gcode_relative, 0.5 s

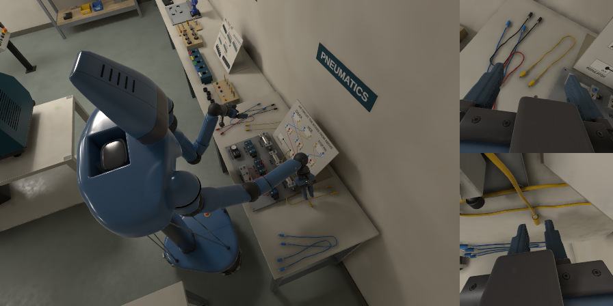R 660 -220 848, 1 -57 -82, 100 2 0, 26. L 504 371 1018, 72 26 -64, 34 -94 0, 94. Base. Camera 175 -661 2134, 12 56 -82, 93 -34 -10

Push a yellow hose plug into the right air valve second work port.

T1 G91 G1 X-0.7 Y-24.9 Z-20.3 A-0.1 B0.0 C2.0 S22.4
